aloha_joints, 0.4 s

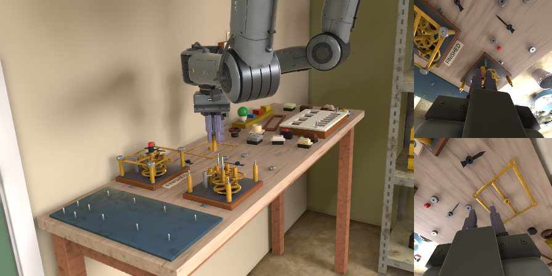R joints 6 2 -1 78 -21 -84 -36, 459 -230 58, 0 0 -100, 84 -54 0, 32. L joints 7 -9 -34 83 -46 -95 21, 354 -60 122, 0 0 -100, -87 -50 0, 11. Torso joints 652. Base. Camera -260 836 455, 55 -78 -30, -82 -56 -6
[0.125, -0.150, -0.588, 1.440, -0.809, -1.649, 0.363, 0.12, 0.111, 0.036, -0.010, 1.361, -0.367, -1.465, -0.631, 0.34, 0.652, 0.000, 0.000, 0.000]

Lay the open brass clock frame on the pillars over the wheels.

[0.128, -0.148, -0.615, 1.425, -0.796, -1.633, 0.377, 0.00, 0.297, 0.083, 0.004, 1.051, -0.348, -1.337, -0.674, 0.34, 0.652, 0.000, 0.000, 0.000]
